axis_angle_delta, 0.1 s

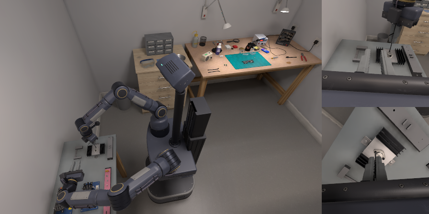R 553 -68 88, 0 0 -100, -72 69 0, 2. L 624 94 144, 1 -97 -25, -100 -1 0, 20. Base. Camera 179 595 1150, -11 -65 -75, -98 18 0

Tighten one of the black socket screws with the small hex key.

right position: 0.0 0.2 -0.1; rotation: 0.00 0.00 -1.00 31.0; gripper: 0.0
left position: 0.0 0.0 0.0
base: 0.0 0.0 0.0
